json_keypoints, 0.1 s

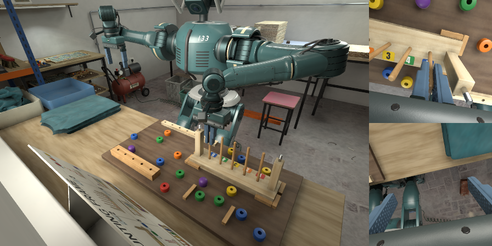R 284 -322 281, 0 0 -100, 0 -100 0, 110. L 371 259 124, 1 0 -100, 0 -100 0, 7. Base. Camera 848 534 530, -66 -53 -52, -61 79 -3
{"right": {"points": [284.2, -321.9, 401.4, 284.4, -256.7, 281.5, 284.3, -386.7, 281.3]}, "left": {"points": [369.7, 258.6, 244.3, 371.4, 245.7, 124.3, 371.3, 272.5, 124.4]}, "base": [0.0, 0.0, 0.000]}

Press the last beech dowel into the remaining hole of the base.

{"right": {"points": [286.2, -320.8, 401.8, 286.1, -255.8, 281.8, 286.0, -385.8, 281.8]}, "left": {"points": [368.1, 260.8, 224.2, 368.7, 250.3, 104.3, 368.6, 270.3, 104.2]}, "base": [0.0, -0.1, 0.000]}
